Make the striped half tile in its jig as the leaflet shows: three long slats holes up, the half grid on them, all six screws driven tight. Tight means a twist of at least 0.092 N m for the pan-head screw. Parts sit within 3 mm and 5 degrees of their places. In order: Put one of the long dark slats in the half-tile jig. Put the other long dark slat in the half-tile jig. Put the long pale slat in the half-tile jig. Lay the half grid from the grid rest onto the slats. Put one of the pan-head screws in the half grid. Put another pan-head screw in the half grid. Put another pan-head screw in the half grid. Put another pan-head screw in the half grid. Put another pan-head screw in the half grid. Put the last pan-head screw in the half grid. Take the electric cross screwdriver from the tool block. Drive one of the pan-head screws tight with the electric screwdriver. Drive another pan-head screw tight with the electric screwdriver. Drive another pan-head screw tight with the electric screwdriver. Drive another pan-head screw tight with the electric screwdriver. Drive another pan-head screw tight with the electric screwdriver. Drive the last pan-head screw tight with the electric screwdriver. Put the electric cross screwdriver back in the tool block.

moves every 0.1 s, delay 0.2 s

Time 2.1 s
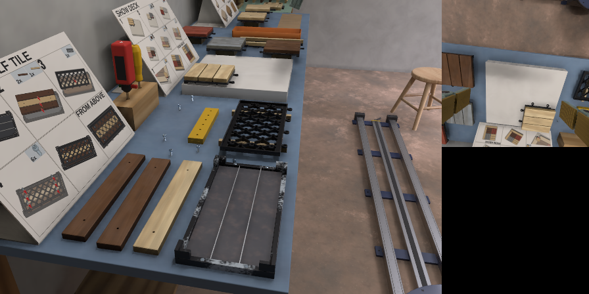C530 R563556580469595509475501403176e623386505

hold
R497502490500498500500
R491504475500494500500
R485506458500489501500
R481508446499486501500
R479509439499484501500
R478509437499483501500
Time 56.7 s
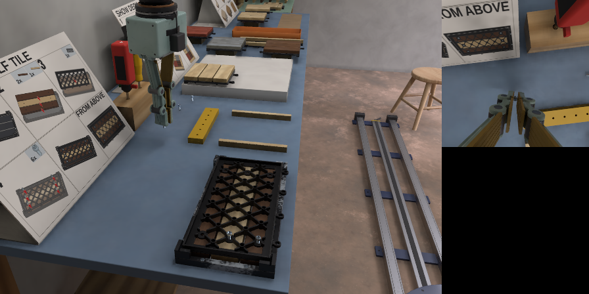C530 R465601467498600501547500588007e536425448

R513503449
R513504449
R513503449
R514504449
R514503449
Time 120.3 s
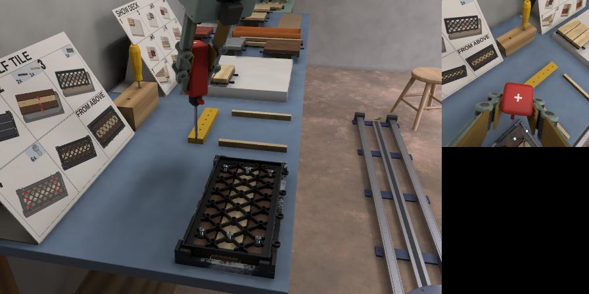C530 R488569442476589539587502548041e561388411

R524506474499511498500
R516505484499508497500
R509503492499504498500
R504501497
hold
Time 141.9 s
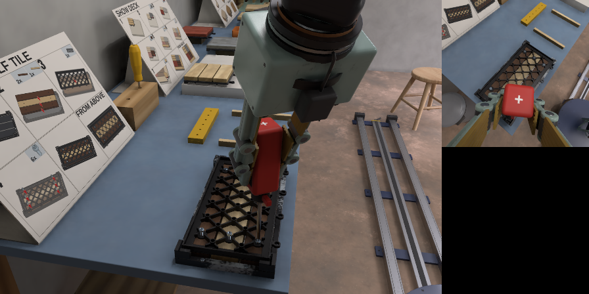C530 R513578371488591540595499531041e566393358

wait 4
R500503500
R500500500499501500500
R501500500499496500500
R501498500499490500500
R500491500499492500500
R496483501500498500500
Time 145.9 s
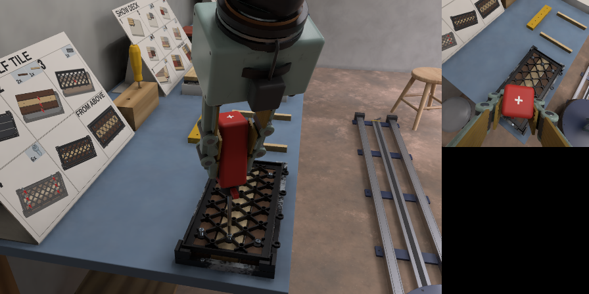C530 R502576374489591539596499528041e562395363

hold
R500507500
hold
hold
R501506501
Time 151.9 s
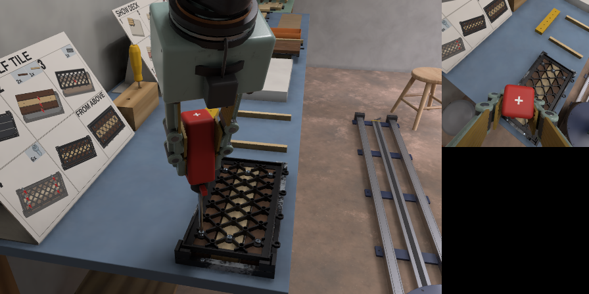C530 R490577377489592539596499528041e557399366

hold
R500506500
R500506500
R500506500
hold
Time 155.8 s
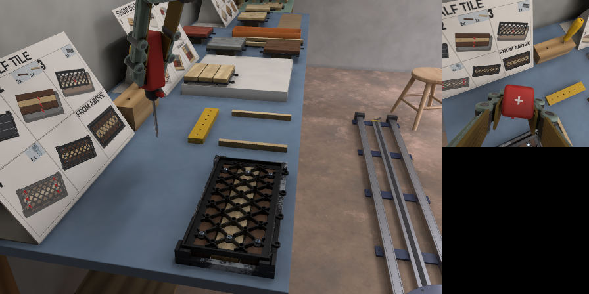C530 R464561436472592526566499575041e560389410

R477496547501489502500
R478497546501490502500
R479498545501491502500
R479497544501491501500
R480497543501491501500
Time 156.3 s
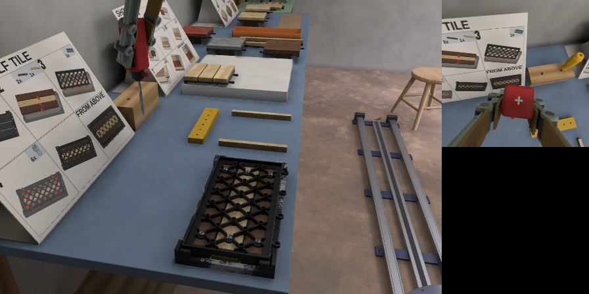C530 R452561463467592520550499587041e557393429

R480498543500491502500
R479498544500491502500
R479497547501490502500
R479500545501490502500
R484508533500493502500
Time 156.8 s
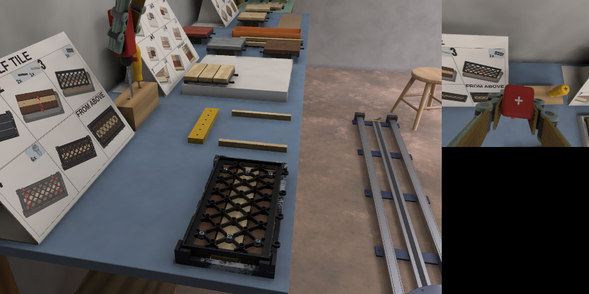C530 R441560487465593513533499594041e554401446

R490513520501496502500
R496511510502498502500
R499504503
hold
hold
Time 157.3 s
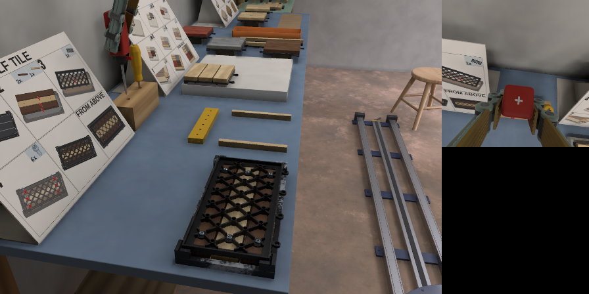C530 R435564501462592510523499597041e550410458

hold
hold
R503504499500500501500
R505508499
R504510499
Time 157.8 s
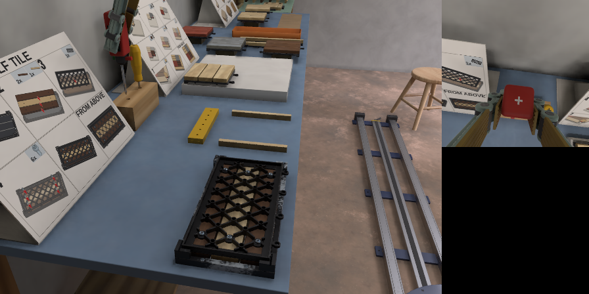C530 R435564501462592510524499597041e550410458

R502512499
R501518499500500500500
R500524500
R500525500
R500523500
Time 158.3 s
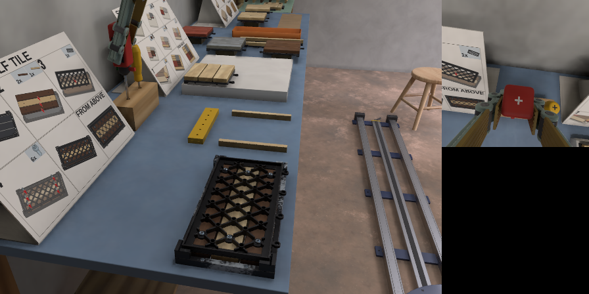C530 R436573500461592510524499597041e548413459

R500517500
R500512500
hold
hold
R500499500
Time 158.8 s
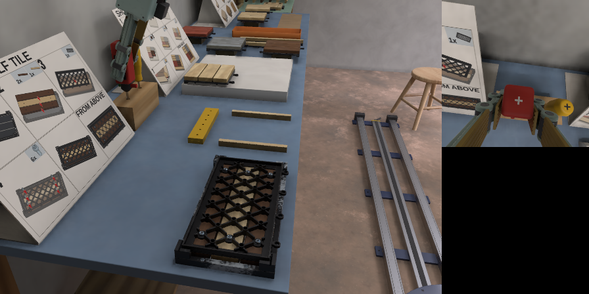C530 R436583500461591510524499597041e544419461

hold
R500501500500500500521
hold
hold
hold
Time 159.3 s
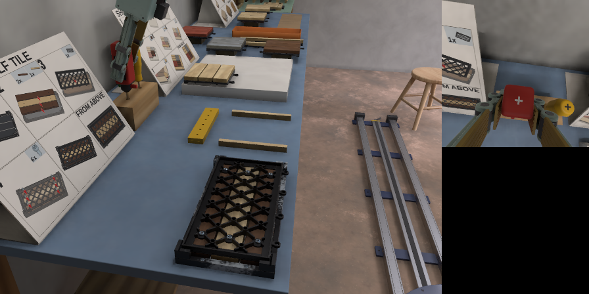C530 R436583500461592510524499597041e544420461

hold
hold
hold
hold
R505489499
R510477497
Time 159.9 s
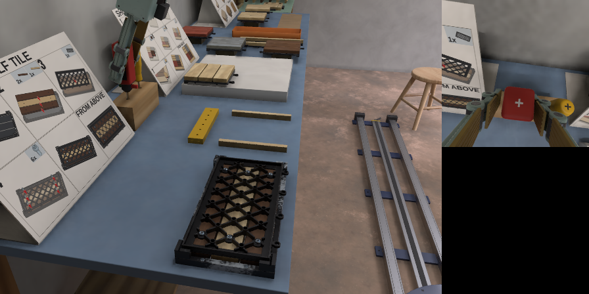C530 R436583500461592510524499597062e544420461

R513468497
R514467497500500500505
R514465497
R515461496499500499513
R514461497
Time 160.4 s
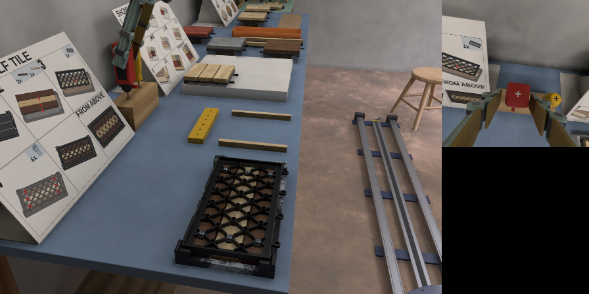C530 R441571499460591511524499597062e551409458

R513461497499500499505
R512464498
R509472498
R505486499
hold
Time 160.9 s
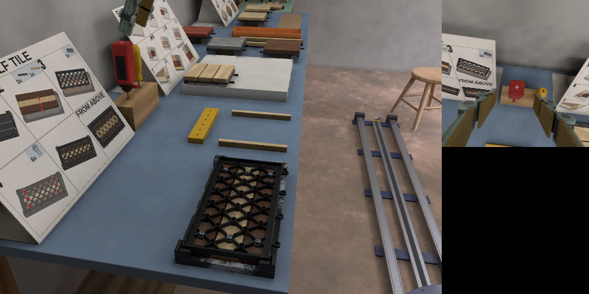C530 R449550497459591510524500597080e564394454

R499501501
R500500501500500499500
hold
hold
R499501500
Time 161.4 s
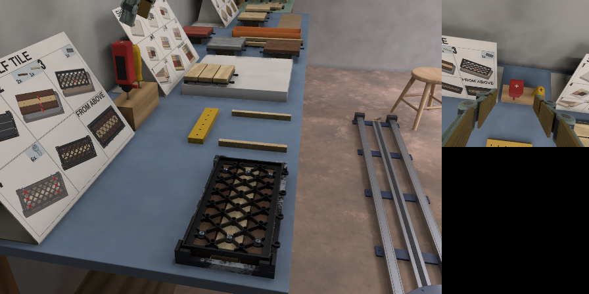C530 R450546497461591510524500597080e566392453

hold
hold
hold
hold
hold
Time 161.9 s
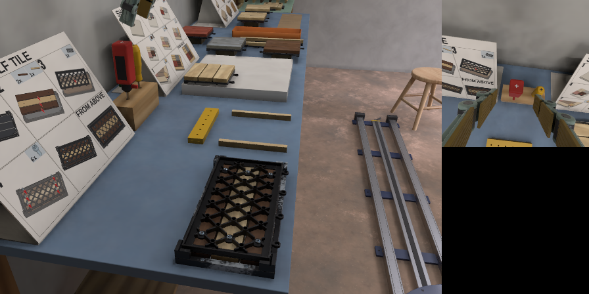C530 R450546497461591510524500597080e565392453

hold
hold
hold
hold
hold
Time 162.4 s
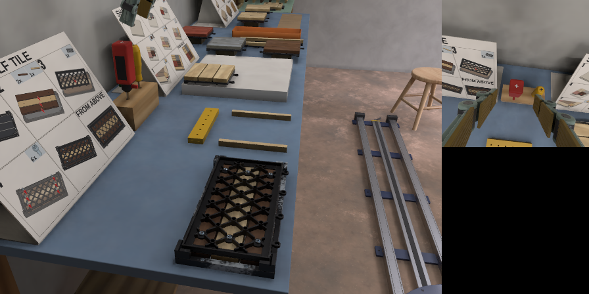C530 R450546497461591510524500597080e566392453

done
